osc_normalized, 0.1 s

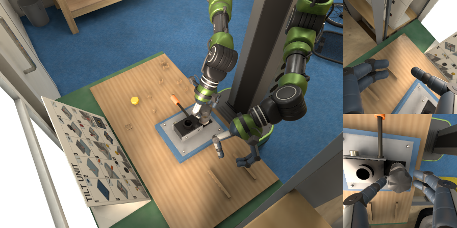R 424 181 120, -10 -2 -100, -98 -20 10, 55, tips 0 -37 145, 12 35 146, -12 35 146. L 518 413 203, 60 26 -76, 63 -74 24, 40, tips 0 29 130, 12 -28 130, -12 -28 131. Base. Camera 792 575 886, -27 -49 -83, -85 53 -4

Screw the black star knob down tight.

[0.002, 0.001, 0.001, -0.001, -0.001, 0.031, 0.13, 0.000, 0.000, 0.000, 0.000, 0.000, 0.000, 0.000, 0.000, 0.000, 0.000, 0.000, 0.000, 0.000, 0.000, 0.000, 0.37, 0.000, 0.000, 0.000, 0.000, 0.000, 0.000, 0.000, 0.000, 0.000, 0.000, 0.000, 0.000]
